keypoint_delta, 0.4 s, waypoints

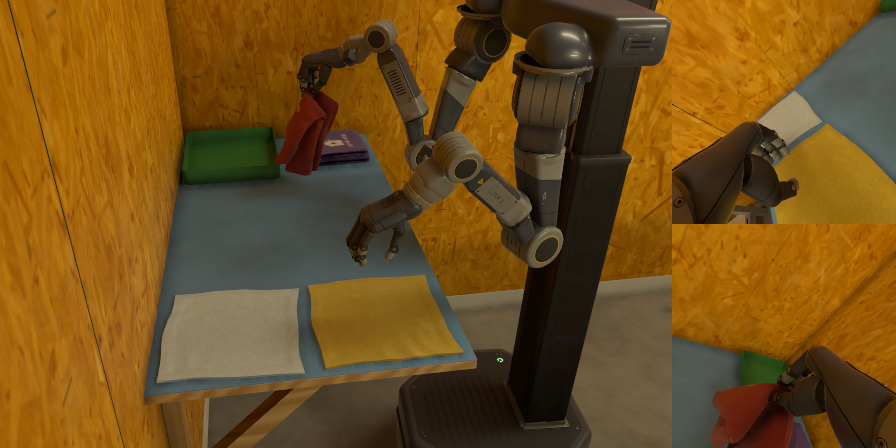R -74 488 1497, -35 93 14, -86 -38 33, 0, tips 15 38 125, 22 51 126, 5 50 126, -13 47 122, -28 49 109. L 68 620 962, -9 100 0, 99 9 6, 35, tips 15 -22 124, 21 -72 126, 4 -72 126, -13 -72 121, -28 -74 109. Base. Camera 1564, 0 50 87, 100 1 0

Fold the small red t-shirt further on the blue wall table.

R516502479512505480509508473t504535483i497479490m500489494r500501500l500501500 L500500500504501500495500499t500500500m500501500r500500500l500500500 B500500500
